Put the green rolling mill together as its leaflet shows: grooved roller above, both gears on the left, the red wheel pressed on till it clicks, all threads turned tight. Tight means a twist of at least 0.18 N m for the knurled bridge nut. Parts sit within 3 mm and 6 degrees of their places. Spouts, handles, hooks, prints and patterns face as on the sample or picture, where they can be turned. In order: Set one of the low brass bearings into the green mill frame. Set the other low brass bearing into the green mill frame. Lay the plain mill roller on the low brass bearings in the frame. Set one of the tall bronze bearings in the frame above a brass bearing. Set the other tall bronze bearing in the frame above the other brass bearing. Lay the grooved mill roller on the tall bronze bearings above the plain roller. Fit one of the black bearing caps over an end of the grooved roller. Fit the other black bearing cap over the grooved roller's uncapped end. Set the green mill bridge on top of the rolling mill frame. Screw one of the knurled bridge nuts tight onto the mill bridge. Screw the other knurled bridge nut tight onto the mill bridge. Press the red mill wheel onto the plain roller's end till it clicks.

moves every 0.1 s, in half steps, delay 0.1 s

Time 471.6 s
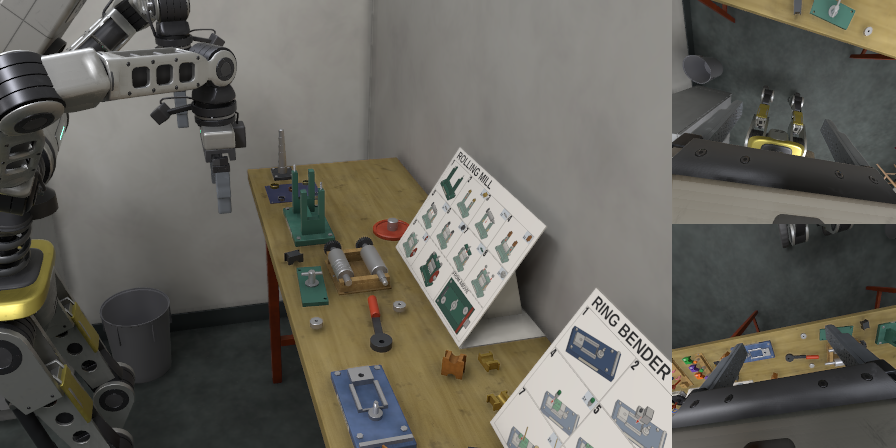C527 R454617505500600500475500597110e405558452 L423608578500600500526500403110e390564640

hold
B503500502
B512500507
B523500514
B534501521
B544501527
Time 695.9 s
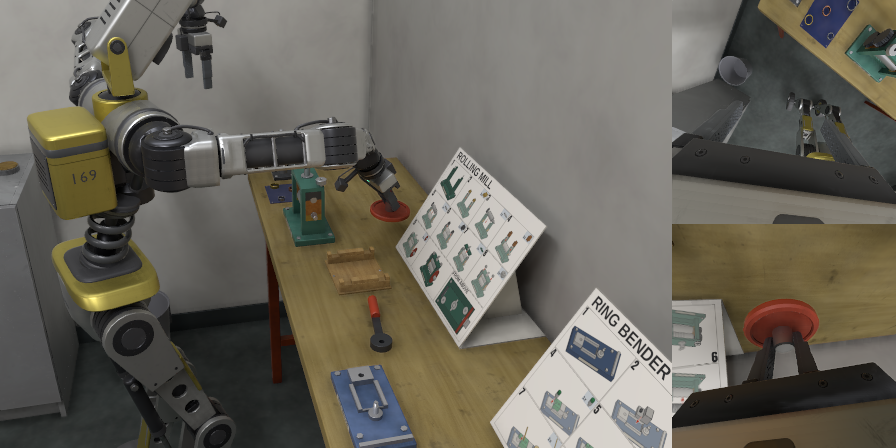C527 R535679629539585534452487587026e502608541 L412618678500600500556500417110e346593683

R476464482521522521500
R473470481521520521500
R473474479521520521500
R473478479521520521500
R473480479519520521500
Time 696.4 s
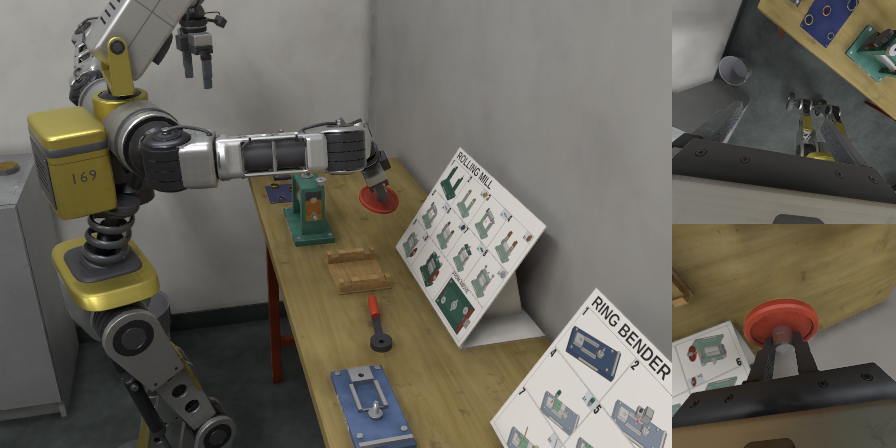C527 R528670624531584545475462589026e504606528 L412618678500600500556500417110e346593683

R473484479518520524500
R473486479518520524500
R473486479518520524500
R473488479518520524500
R473488479516520526500
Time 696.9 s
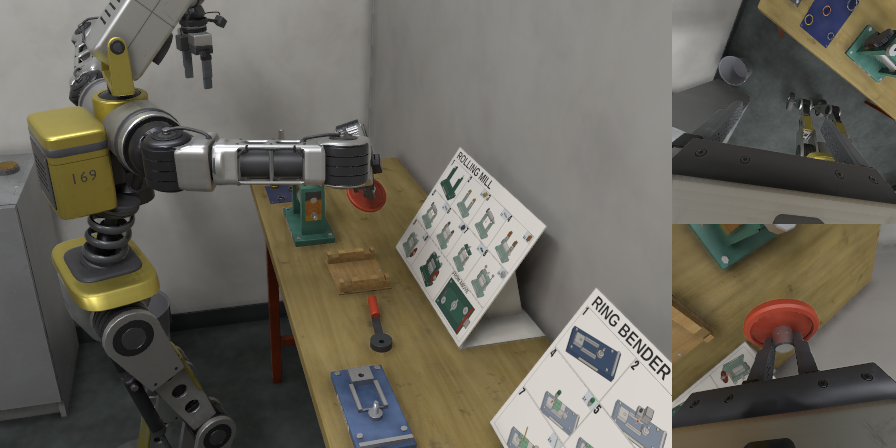C527 R521666618522581554503444583026e505608516 L412618678500600500556500417110e346593683

R472490477516520526500
R472492477514518527500
R473492479514518527500
R475492478514518527500e493502462
R473492479513518528500
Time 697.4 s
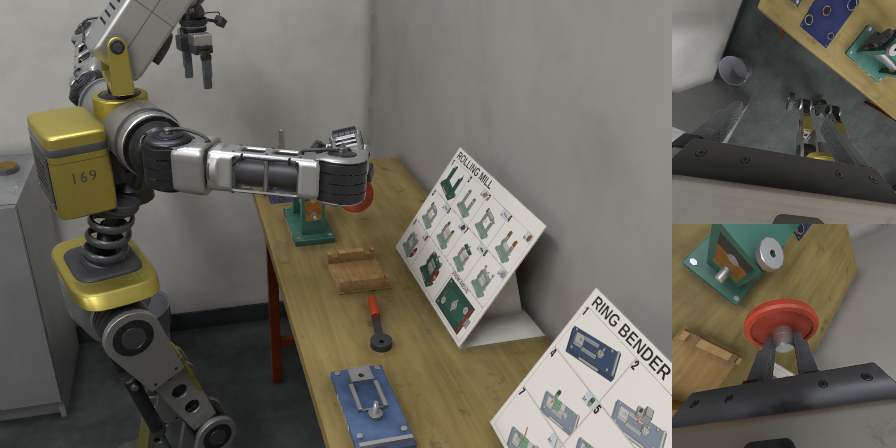C527 R513663612512577563533437571026e503610505 L412618678500600500556500417110e346593683

R472494477513518529500
R472494477513518529500
R472494477511516530500
R470496478511516530500
R470498478511516530500
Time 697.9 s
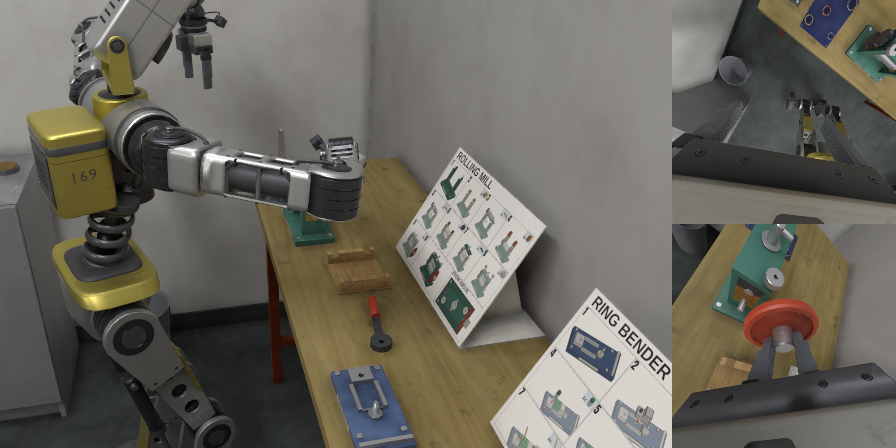C527 R505662606503571570560443556026e500612495 L412618678500600500556500417110e346593683

R470502476509516531500
R472504477507514531500
R472508477507514531500
R472514477508514533500
R475522478508514533500
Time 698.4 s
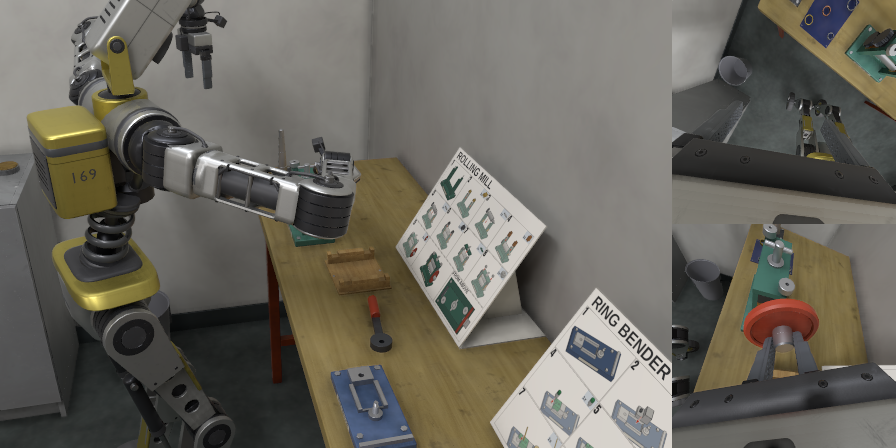C527 R497663599493565576582461541026e495615486 L412618678500600500556500417110e346593683

R481530485507514531500
R485538492505512532500
R493544496506512534500
R495548504506512534500
R494556516502510529500
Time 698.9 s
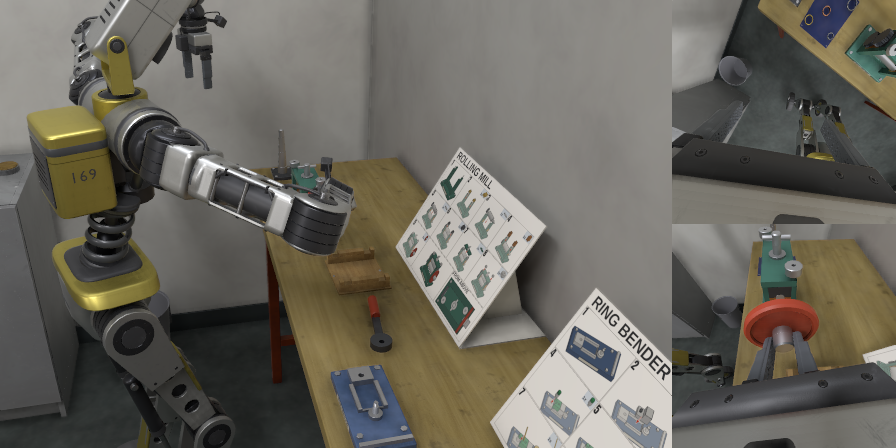C527 R493674596484556581595487527026e493622484 L412618678500600500556500417110e346593683

R492558528503506522500
R490540536502502512500
R490518536e516506539
R492504523e514492525
Re504496507
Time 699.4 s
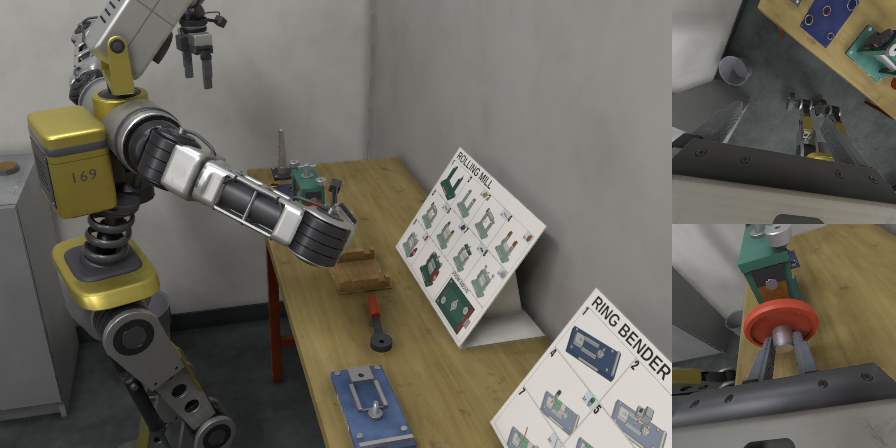C527 R491684605479552583597500524026e496628493 L412618678500600500556500417110e346593683

hold
hold
R500498500
hold
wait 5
R497498509502502499500
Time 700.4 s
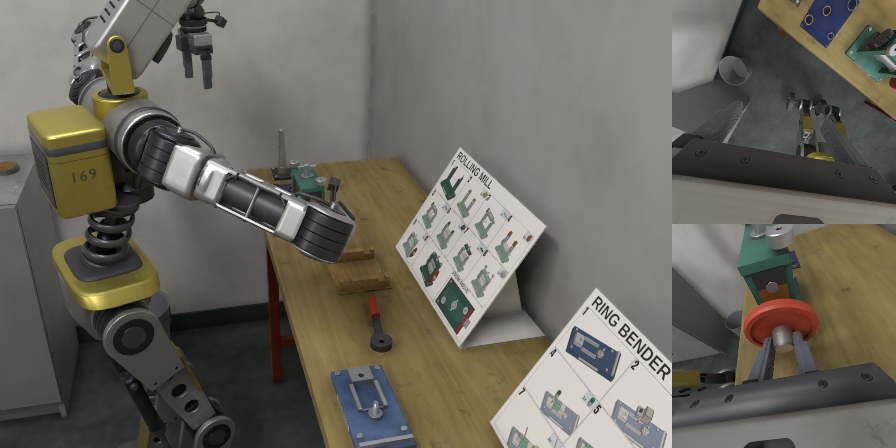C527 R491684605480553583597500524026e496627493 L412618678500600500556500417110e346593683

R494496521
R494496523
R496498520
R495500518
R493498519
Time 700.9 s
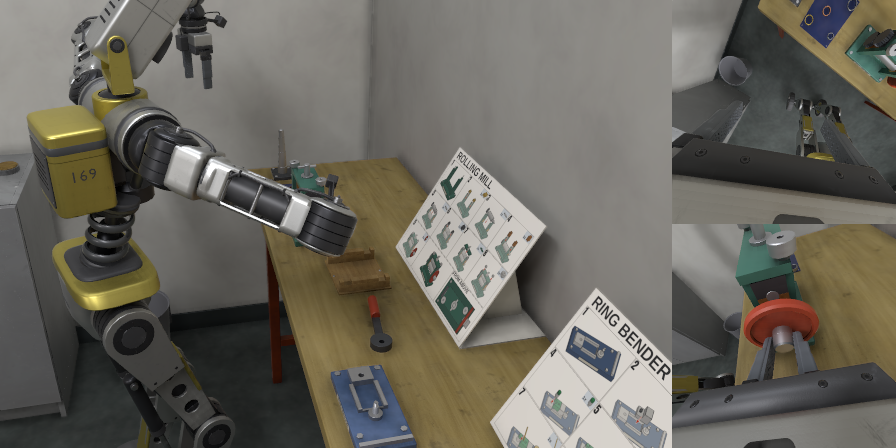C527 R490684610481552583597500523026e499627498 L412618678500600500556500417110e346593683

R494498516
R496498514
R496498514
R494498516
R495498518
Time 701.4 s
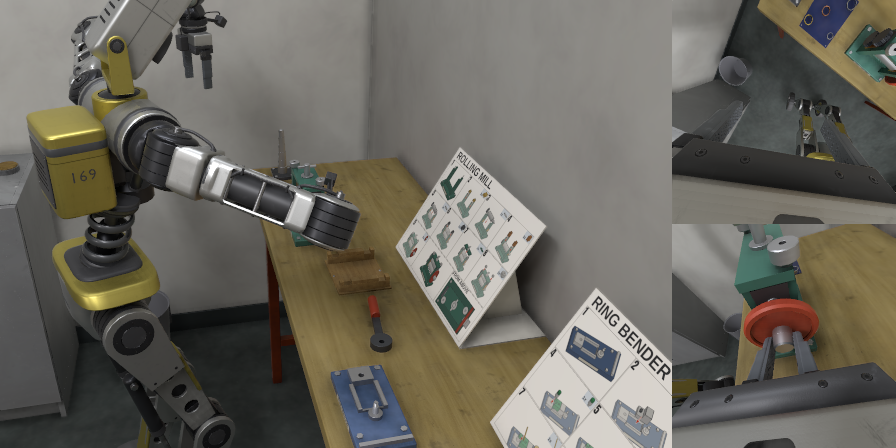C527 R489684612481552583597500523026e499626501 L412618678500600500556500417110e346593683

R496498520
hold
hold
hold
R497498511
R497498505
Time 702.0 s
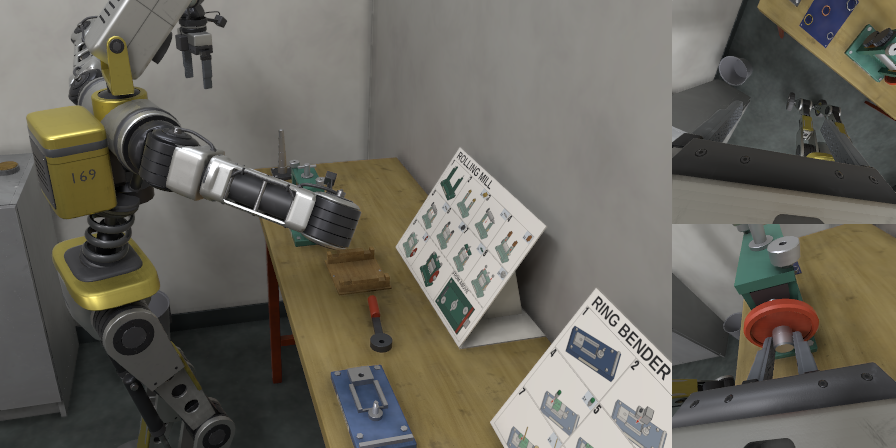C527 R489684612481553583597500523026e500626501 L412618678500600500556500417110e346593683

R499498498
R502498493
R502498491
hold
hold
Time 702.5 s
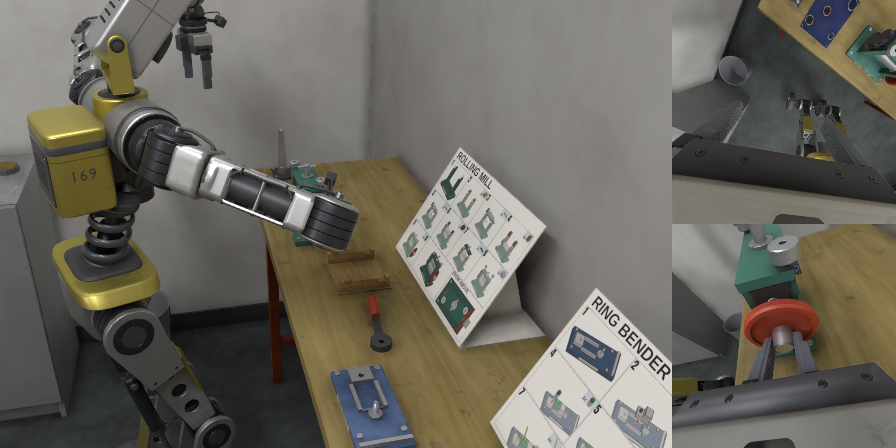C527 R489684612480552583597500523026e499626500 L412618678500600500556500417110e346593683

hold
R499498498
hold
hold
hold
R500498500
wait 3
R500498500502500499540
R500500500500500500540
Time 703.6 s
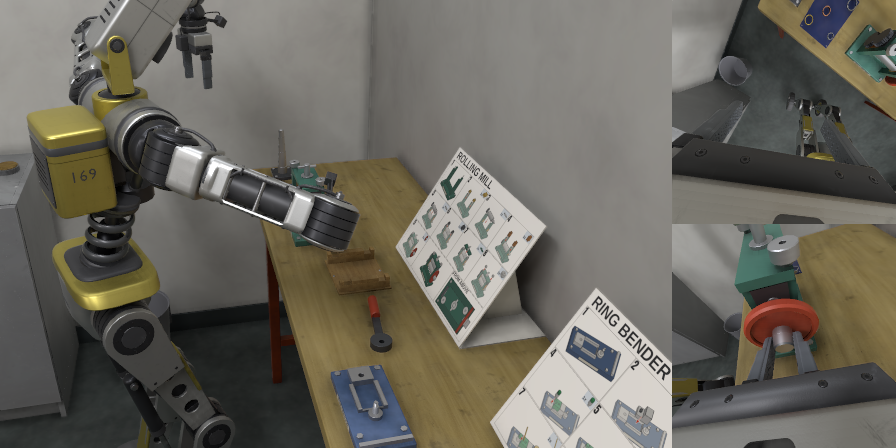C527 R489684612480552583597499523026e499626500 L412618678500600500556500417110e346593683

R500500500500500500540
R498502499500500500533
hold
R500500500
hold
R502494487
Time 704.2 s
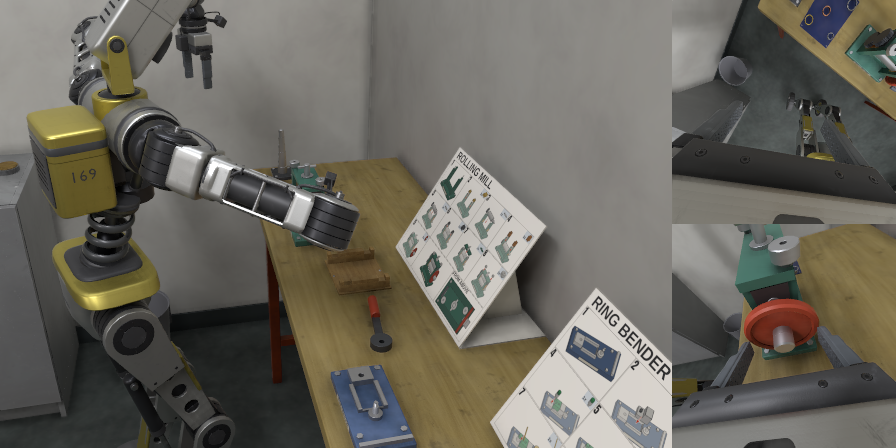C527 R489684612481552583597499523090e499626500 L412618678500600500556500417110e346593683

R507482469
R513468446
R516456428501500502500
R519448419
R519446419500500500500
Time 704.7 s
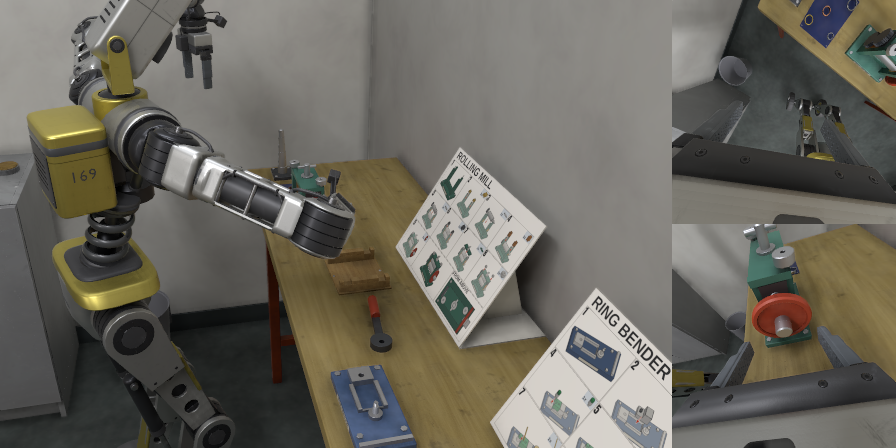C527 R492676598481552583597500523090e493622483 L412618678500600500556500417110e346593683

R517452432
R512466450
R506482473
R502494491
hold
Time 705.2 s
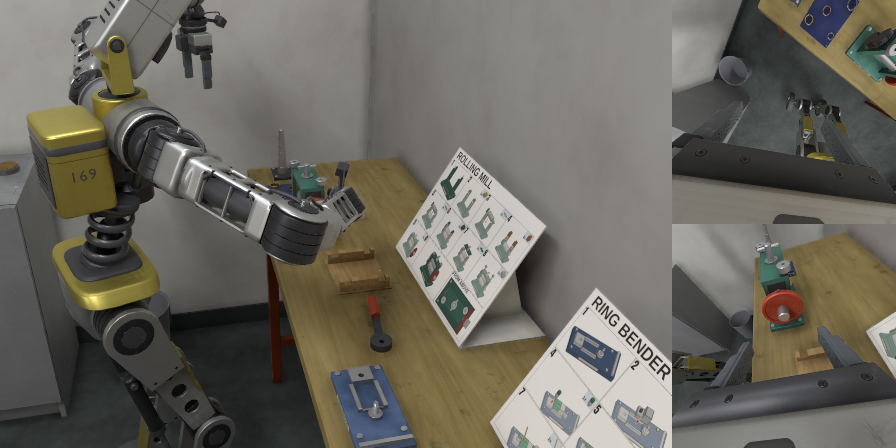C527 R496666584481552583597500523090e486616472 L412618678500600500556500417110e346593683

hold
hold
hold
hold
hold
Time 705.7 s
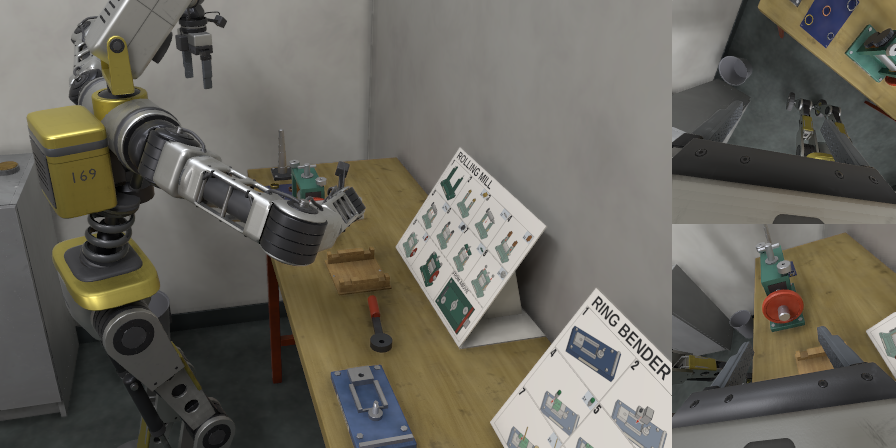C527 R496666584481552583597500523090e486617472 L412618678500600500556500417110e346593683

hold
hold
hold
hold
hold
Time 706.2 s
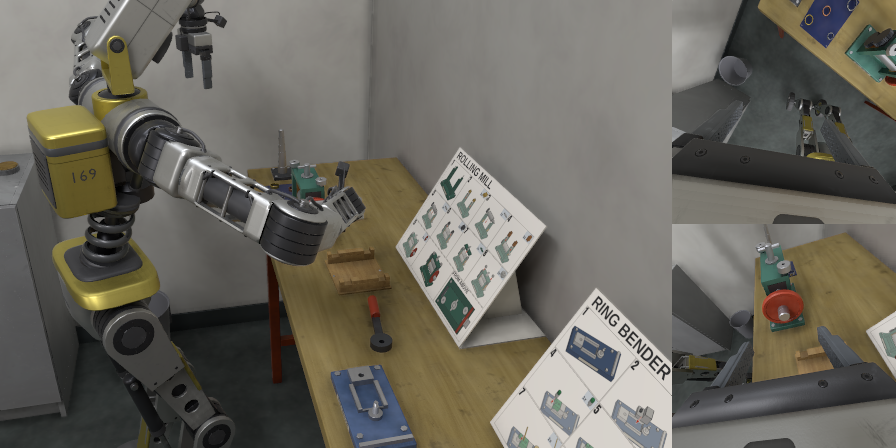C527 R496666584481552583597500523090e486617472 L412618678500600500556500417110e346593683

done
